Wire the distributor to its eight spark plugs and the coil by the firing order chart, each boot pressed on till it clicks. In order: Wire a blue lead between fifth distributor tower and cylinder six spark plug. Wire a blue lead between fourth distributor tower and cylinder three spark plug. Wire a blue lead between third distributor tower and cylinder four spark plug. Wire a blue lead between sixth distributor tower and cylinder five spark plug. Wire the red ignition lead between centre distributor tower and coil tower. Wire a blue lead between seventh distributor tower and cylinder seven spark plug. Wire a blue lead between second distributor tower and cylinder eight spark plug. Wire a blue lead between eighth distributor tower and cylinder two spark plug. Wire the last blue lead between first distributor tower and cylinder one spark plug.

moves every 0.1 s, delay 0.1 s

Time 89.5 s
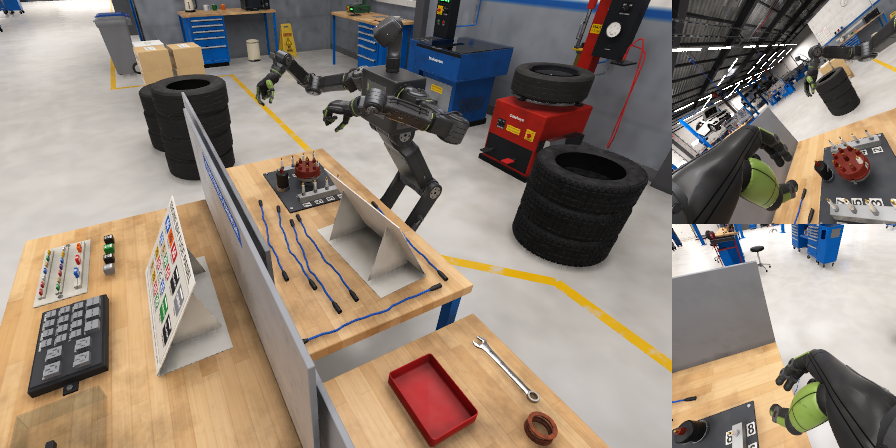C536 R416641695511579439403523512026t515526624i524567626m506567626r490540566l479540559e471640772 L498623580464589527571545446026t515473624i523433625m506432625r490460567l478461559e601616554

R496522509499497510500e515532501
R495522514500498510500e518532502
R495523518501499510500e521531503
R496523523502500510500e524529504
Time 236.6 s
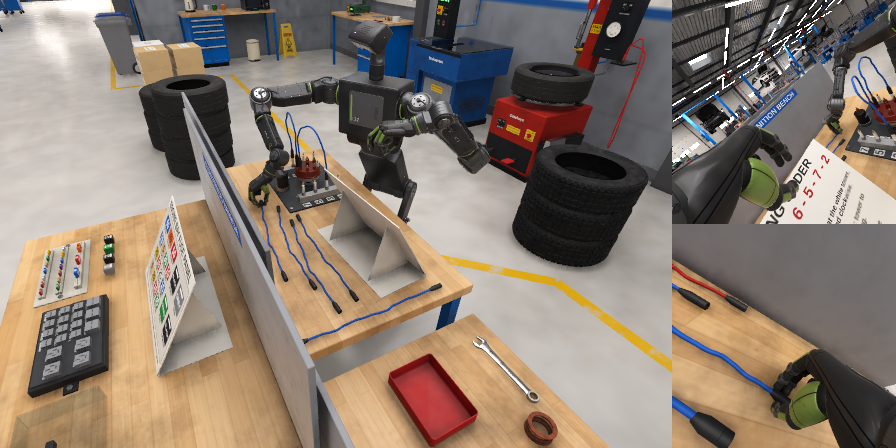C536 R417714587501600500404501473012t515530625i524557626m506558626r490540566l479539560e418623654 L535624530457590506589543489026t515474624i524433625m507433625r490460566l479461560e623642550

Rt501516495i498496497m499495497r500500497l500500498
Rt503523492i498493496m499491495l501500497
R500502502i498491496r500500497
Rm500491496r500500497l501501497
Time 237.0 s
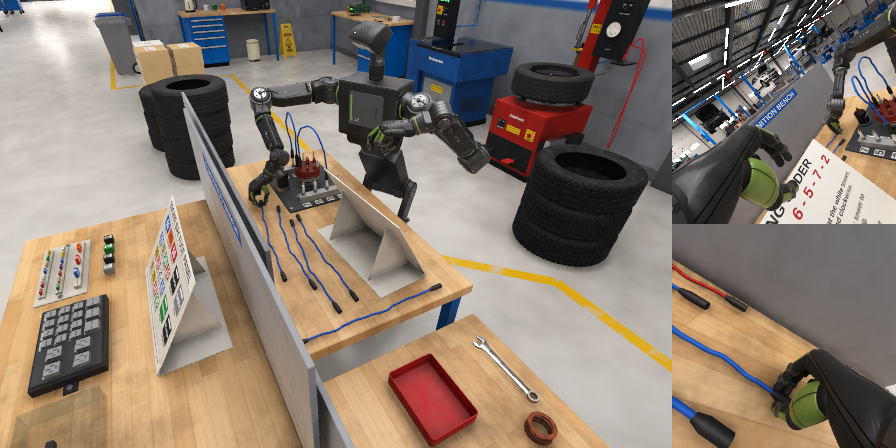C536 R418714587501600500404501473010t514532625i523557625m506557625r490540564l479539558e418623654 L535624530457590506589543489026t515474624i524433625m507433625r490460566l479461560e623642550

Rr500500497
Rr500500497l500500498
Rr500500497l500500498
hold
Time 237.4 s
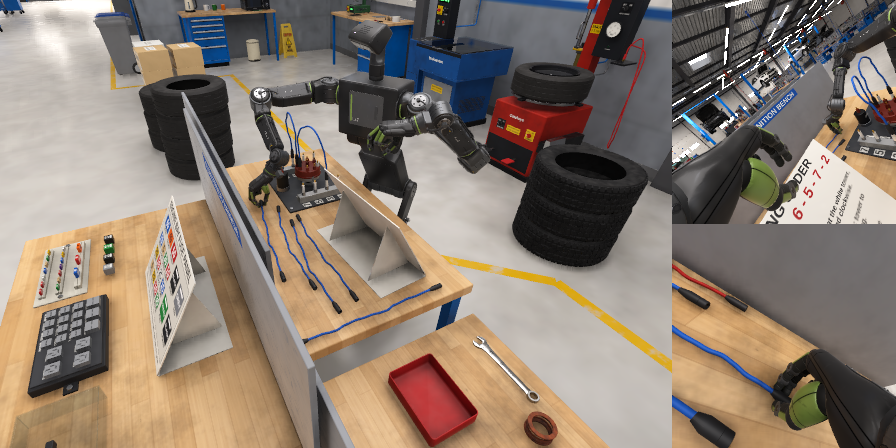C536 R418714587501600500404501473010t515532624i523556625m507558625r490540560l479540555e418623654 L535624530457590506589543489026t515474624i524433625m507433625r490460566l479461560e623642550

R499497502r500501498l500501498 L498499502498501501500
R500488502 L496498504496502502500
R501476501 L494498506493502503500
R502467502500499500500t502520493r499501498l500501498e498482508 L494498507491503504500
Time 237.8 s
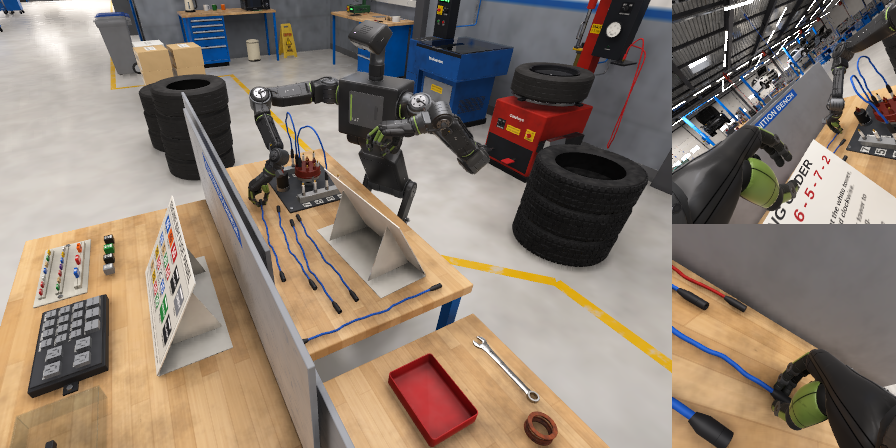C536 R417714587501600500404501473010t515532624i523557625m507558625r490540558l479541553e418622655 L535624530456590505589544487026t515474624i524433625m507433625r490460566l479461560e623643550

R504459502e498478509 L494498507490503504500
R506453503e499476510 L493498507490504505500
R508448502500499499500r500502499e500473511 L491498507489504506500
R509447502 L490499507488504506500
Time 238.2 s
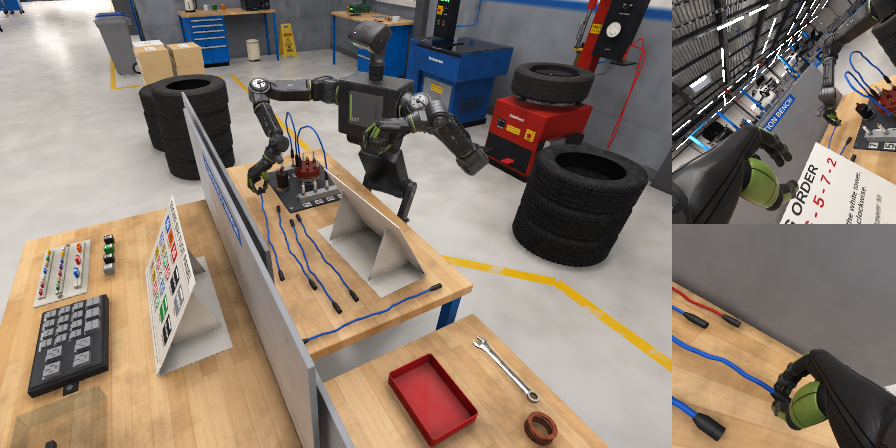C536 R419696587501600500404501472010t515532624i523557625m507558625r490541556l478542551e417613659 L531623532451587494585547476026t515474624i524433625m507433625r490460566l479461560e622644551

R509444502500498499500 L490498507487505506500
R509445503501498499500 L490498508488505505500
R509445503501498498500e504475509 L491498508488504505500
R510444502e505474508 L491499508487505506500
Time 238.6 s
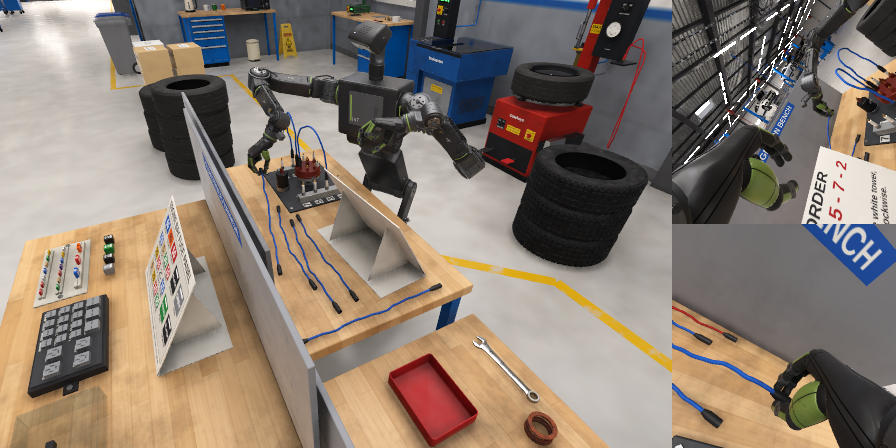C536 R423673588503600500405503470010t515532624i523557625m507558625r490543555l478542551e417603664 L526623534443580483579548461026t515474624i524433625m507433625r490460566l479461560e620648551

R510444502500499499500e506476506 L491499507487505506500
R510445502500498499500e507479505 L490499507488505506500
R510444502500498499500e508479503 L490498507488505506500
R510445502501499499500e508479501 L490499508488504506500
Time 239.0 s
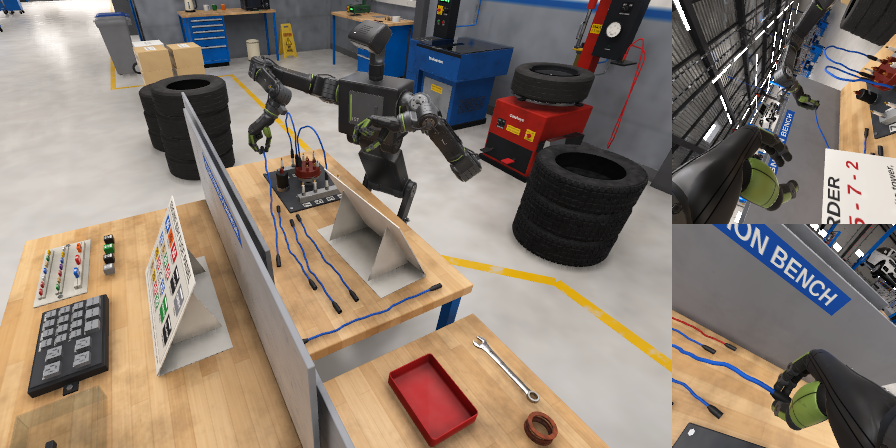C536 R427649588505600500405505468010t515532624i523557625m507558625r490543555l478542551e420593668 L522622536435571473572545447026t515474624i524433625m507433625r490460566l479461560e618652551

R510444502500499498500e509478500 L490498507487504506500
R510445502e510479500 L491499507487505506500
R510447503498498498500e510481501 L491499507487505506500
R509450503496498498500e509484503 L491499507488505506500
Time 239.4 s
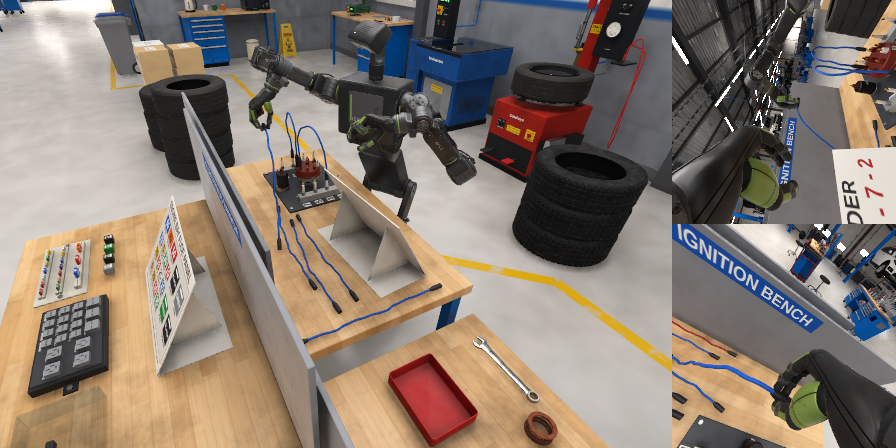C536 R431626589507600501406507467010t515532624i523557625m507558625r490543555l478542551e424584668 L517622539427559465564540434026t515474624i524433625m507433625r490460566l479461560e615656552

R509453503493498497500e507487506 L490499507488505506500
R509456503490499495500 L490500507488504506500
R509459503487499494500 L490499507487504505500
R508463503484499493500 L490499507487505505500
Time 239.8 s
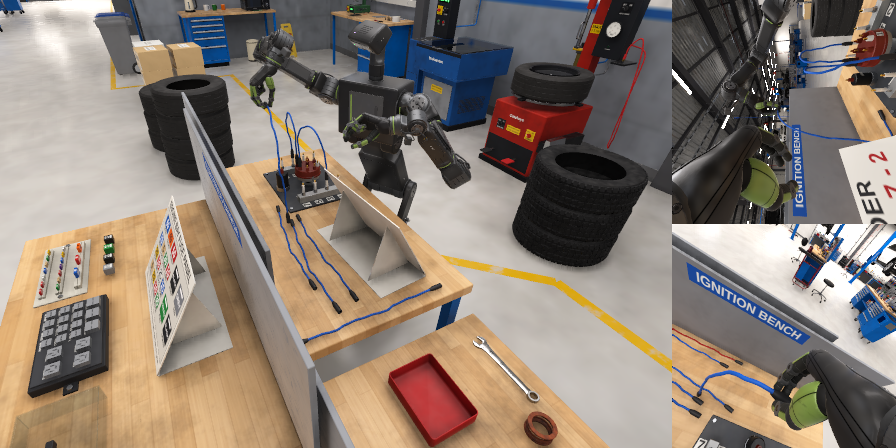C536 R435606589512599491407508464010t515532624i523557625m507558625r490543555l478542551e427578671 L512621541420546461556532423026t515474624i524433625m507433625r490460566l479461560e611660553

R508465503483498493500 L490499507488505506500
R508465503482498492500 L490499507488505506500
R509466503482499492500e499502516 L490499506488504506500
R510466503482499492500e499502515 L490500506487504506500
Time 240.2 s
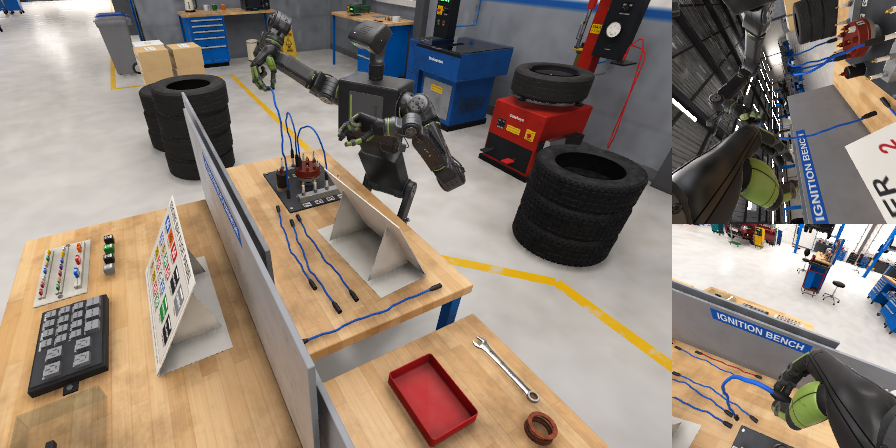C536 R439590588523592468409509460010t515532624i523557625m507558625r490543555l478542551e426579677 L508621543414532460547521414026t515474624i524433625m507433625r490460566l479461560e607663554

R510466502482499493500e499503513 L490500505488504505500
R510466502482498492500 L488500503489504505500
R509467502482498492500 L486500501491504504500
R509467502482499492500 L485500500493503503500
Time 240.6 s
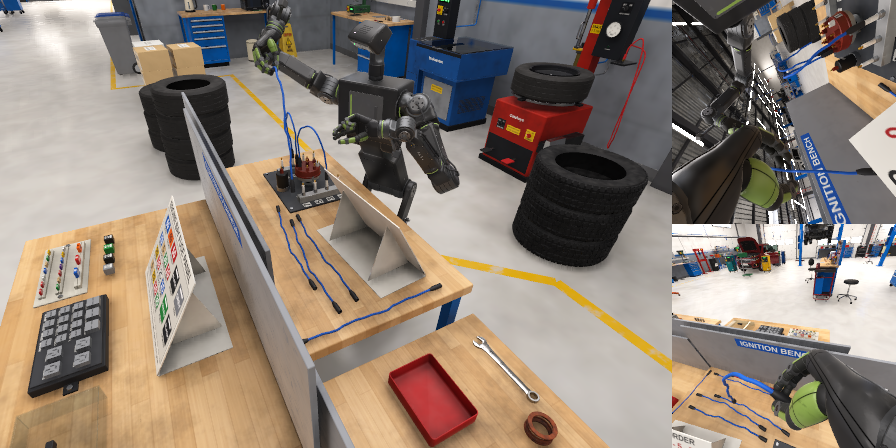C536 R442577588532580448410508457010t515532624i523557625m507558625r490543555l478542551e425580683 L503621545410519461542510410026t515474624i524433625m507433625r490460566l479461560e602667555

R509468502482499493500 L484500499494502503500
R510468502483498493500 L485500498495502502500
R509472502484498494500 L487500497497501502500
R508476501486499494500 L488500497498500501500
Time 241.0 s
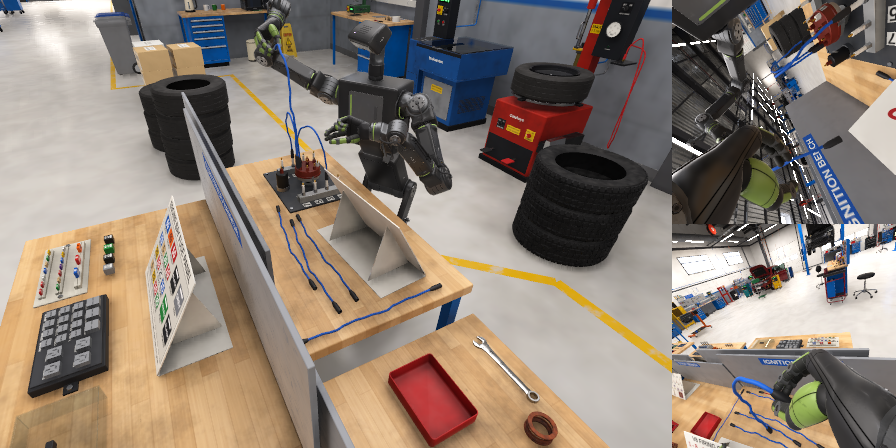C536 R446561587542557429412506453010t515532624i523557625m507557625r490543555l478542551e425582686 L495621544407510463537501407026t515474624i524433625m507433625r490460566l479461560e596668554

R507482501490499496500e500501504 L490500498
R505487501493499497500e501499504 L493500498
R503492501496500498500 L496500499
hold
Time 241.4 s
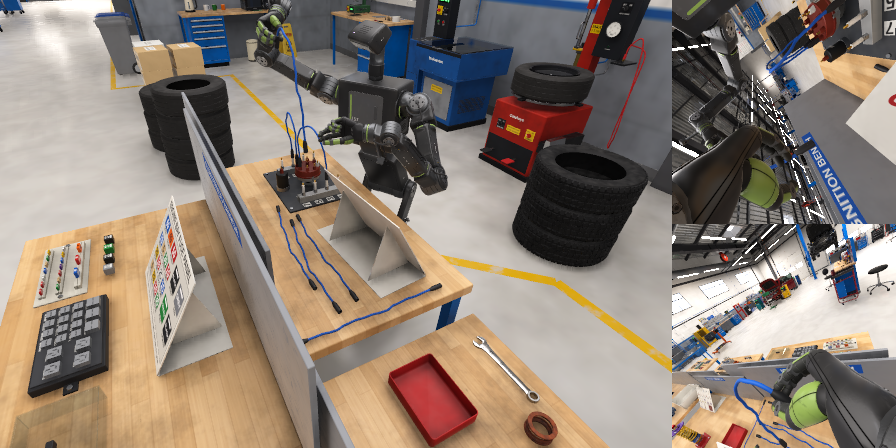C536 R449553587546543422413504451010t515532624i523557625m507557625r490543555l478542551e424583688 L490621543407509463537500407026t515474624i524433625m507433625r490460566l479461560e592667553

L501499500
hold
hold
hold
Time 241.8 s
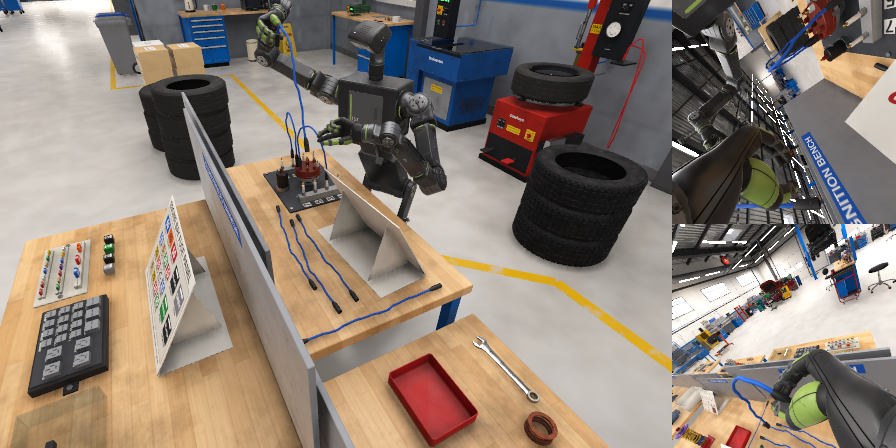C536 R449552587546541421413504451010t515532624i523557625m507557625r490543555l478542551e425583688 L490621542407509463537500407026t515474624i524433625m507433625r490460566l479461560e591667553

R502499501
R503499501
L502499500
R502499500
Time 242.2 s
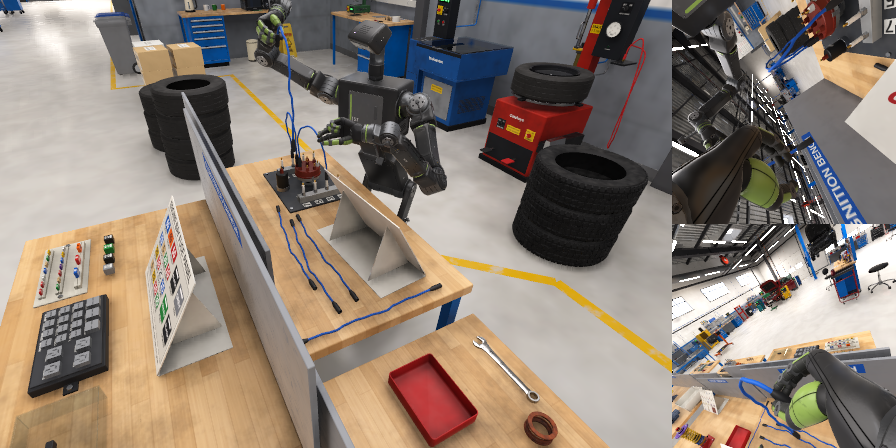C536 R449552587546541421413504451010t515532624i523557625m507557625r490543555l478542551e425583688 L490621542407509463537500407026t515474624i524433625m507433625r490460566l479461560e591667553

hold
hold
L501499501
hold
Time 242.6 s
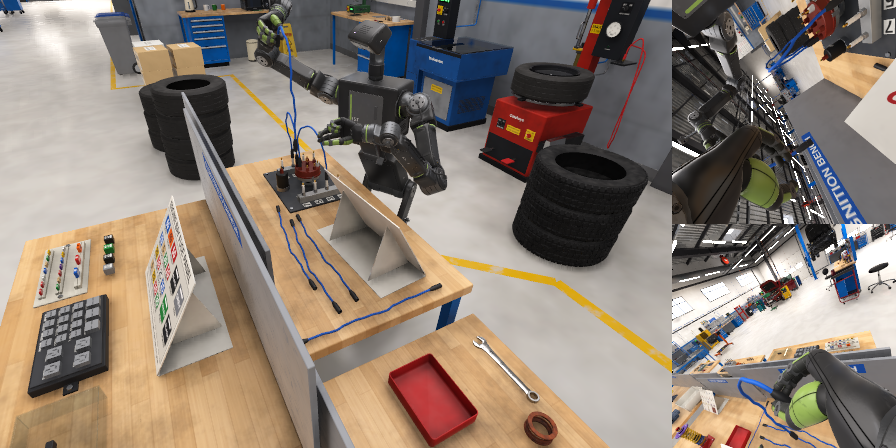C536 R449552587546541421413504451010t515532624i523557625m507557625r490543555l478542551e425583688 L490621542407509463537500407026t515474624i524433625m507433625r490460566l479461560e591667553

hold
hold
hold
hold
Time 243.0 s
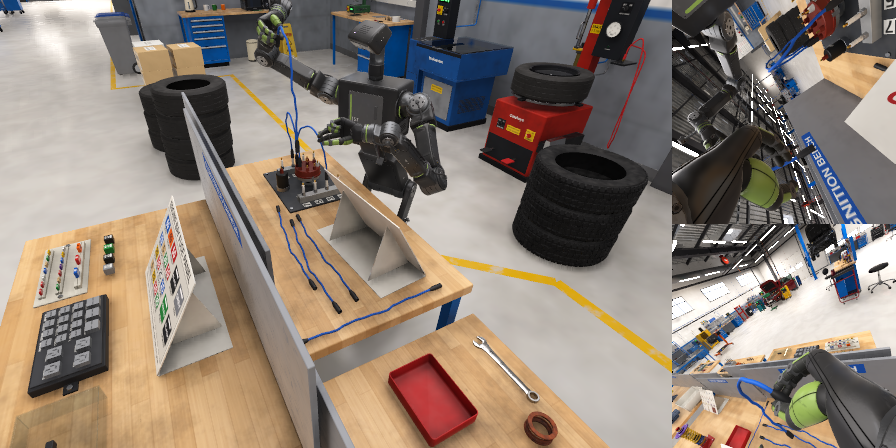C536 R449552587546541421413504451010t515532624i523557625m507557625r490543555l478542551e425583688 L490621542407509463537500407026t515474624i524433625m507433625r490460566l479461560e591667553

hold
hold
hold
hold
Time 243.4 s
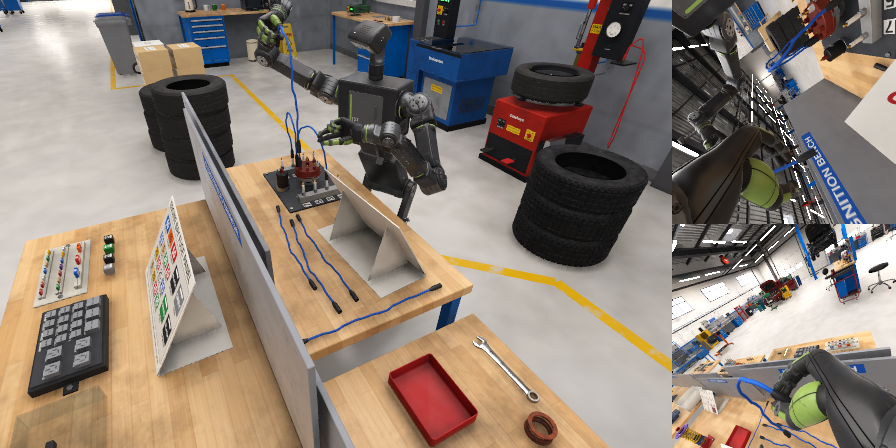C536 R449552587546541421413504451010t515532624i523557625m507557625r490543555l478542551e425583688 L490621542407509463537500407026t515474624i524433625m507433625r490460566l479461560e591667553

hold
hold
hold
hold
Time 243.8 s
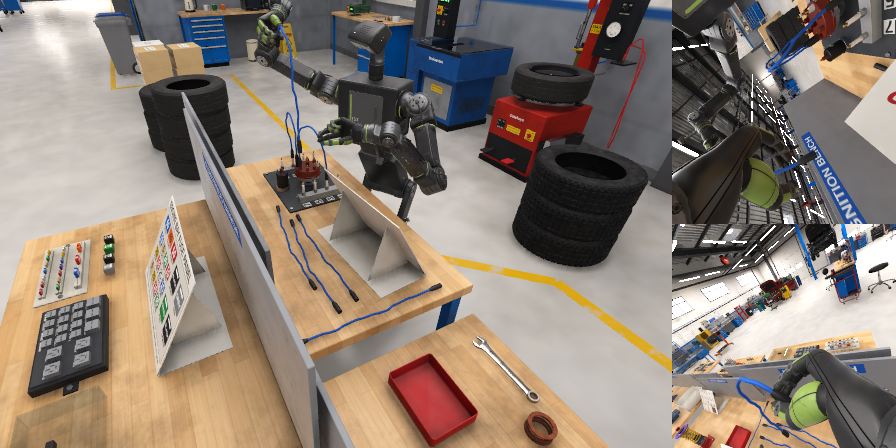C536 R449552587546541421413504451010t515532624i523557625m507557625r490543555l478542551e425583688 L490621542407509463537500407026t515474624i524433625m507433625r490460566l479461560e591667553

hold
hold
hold
hold
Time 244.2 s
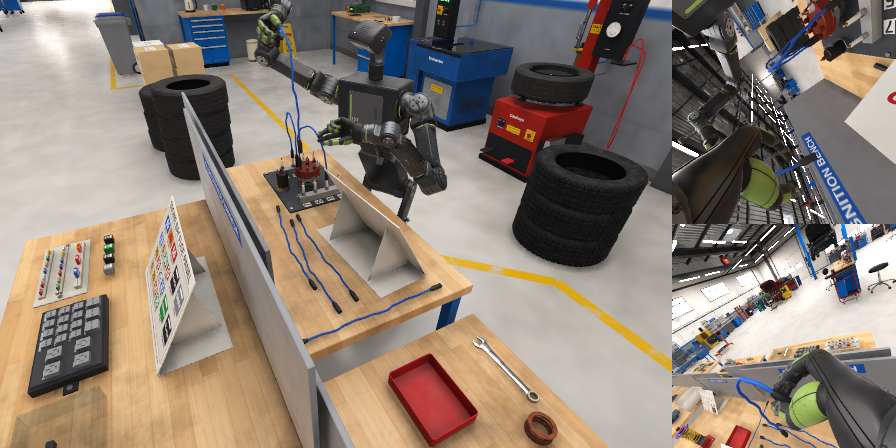C536 R449552587546541421413504451010t515532624i523557625m507557625r490543555l478542551e425583688 L490621542407509463537500407026t515474624i524433625m507433625r490460566l479461560e591667553

hold
hold
hold
hold
